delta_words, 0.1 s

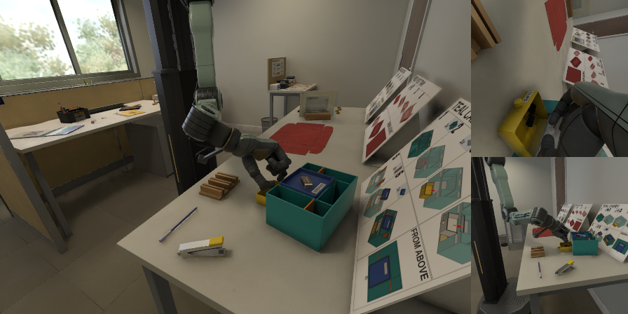R 97 312 490, 51 71 -49, 69 0 72, 9, tips 22 36 129, 24 76 130, 8 52 89, -13 49 80. Base. Camera 1154, -3 41 91, 100 7 0

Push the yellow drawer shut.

R left 8 up 24 away 6 tipaway 4 cw 4 tipleft 2 close 5t501502500i501495500m500500500r500500499 B500500500
